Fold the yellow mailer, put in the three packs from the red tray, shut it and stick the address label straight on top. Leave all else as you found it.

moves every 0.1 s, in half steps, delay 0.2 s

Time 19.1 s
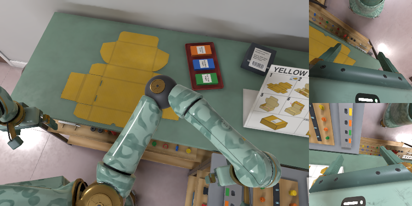C566 R557676267501600499401500485110e506630318 L404673305500600500401500484110e332611299

hold
R499494498 L499492498e502480490
R499480498e498480494 L501478497e507448475
R500464496e496464491 L500462496e510426466
R500452496502500499500e493454488 L500450496502500499500e511420463
R499448498e493450488 L499446498e510426466
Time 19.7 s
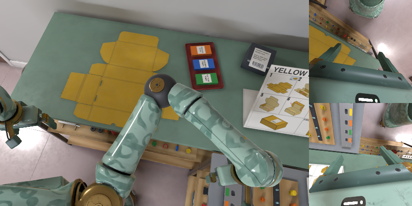C566 R557671267500600499401500485110e505625317 L404668305500600500401500484110e333601295

R500448500e492454490 L500450500e507436471
R499456503e492460492 L499458503e508446477
R499468503498500501500e493470494 L499470503e507454484
L500488500498500501500e506472493
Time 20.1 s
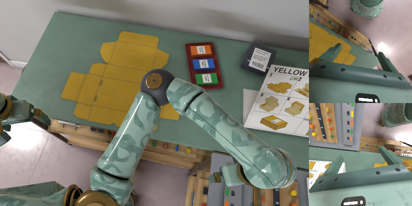C566 R557660267501600500401501485110e503615315 L404657305500600501401500484110e335586288

hold
hold
hold
R499496498
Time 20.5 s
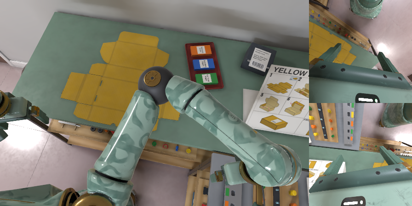C566 R557659267501600499401500485110e502614315 L404656305500600500401500484110e336583287

hold
B502496492
B505489477
B508482461
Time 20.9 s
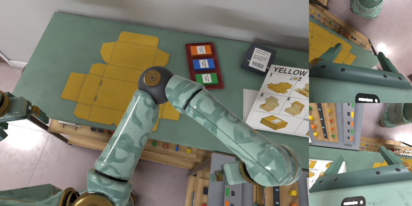C566 R557658267501600499401501485110e502613315 L404656305500600500401500485110e336583287

B511475448
B513470438
B513468434
B513470437
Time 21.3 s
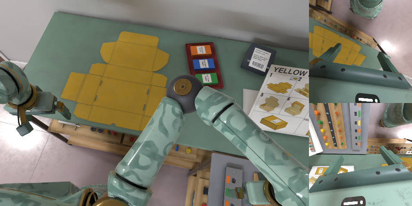C566 R573658250501600499400501501110e527613305 L428656312500600500400500500110e359583305

B512473443
B509479456
B506486471
B503493487
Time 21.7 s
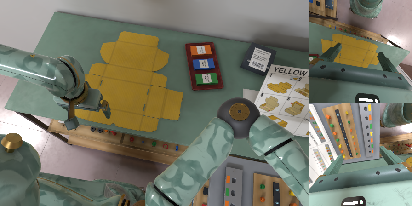C566 R588659229500600499402500518110e551613291 L455656314499600500401499517110e385583319

L494498500
hold
hold
hold
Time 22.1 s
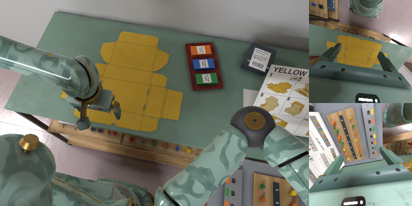C566 R589658226500600499402501520110e554613289 L458656314500600500402500519110e389583321

E502500
E519500
E547500
E573500
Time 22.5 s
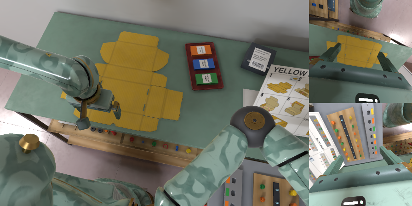C566 R589658226500600499402500520110e554613289 L459656314500600500402500519110e389583321

E583500
E571500
hold
hold
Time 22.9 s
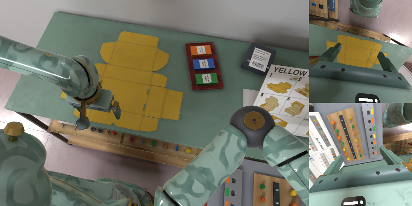C566 R589659226500600499402500520110e554613289 L459656314500600500402500519110e389583321

hold
hold
hold
hold
hold
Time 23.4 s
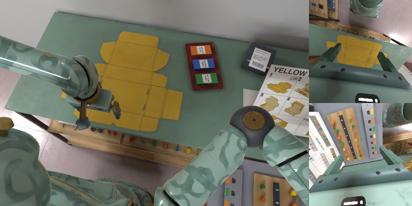C566 R589659226500600499402500520110e554613289 L458656314500600500402500519110e389583321

hold
R499498498498498501500
R501494496496496499500
R502492493490494497500
R503488490484490497500
R504484488480486498500
R506480487476482498500e491534516
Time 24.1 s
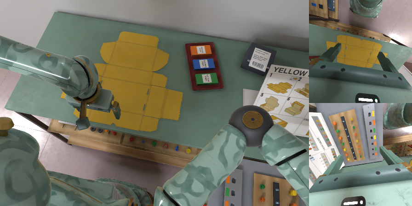C566 R589657225501600494401502516110e553615291 L458656314500600500402500519110e389583321

R508476487471480497500e488542519
R510470486467476497500e484544520
R511466488463474498500e480548522
R512460492458470500500e478556521
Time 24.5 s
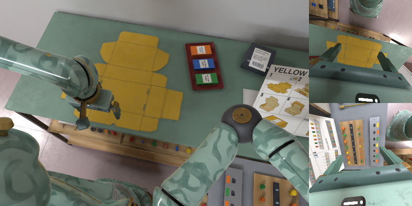C566 R591652222505597475400506501110e551623295 L459656314500600500402500519110e389583321

R514456497452466502500e475564519
R515454505449466505500e472572516
R515450514445464507500e472578510
R516448522441462508500e465582508
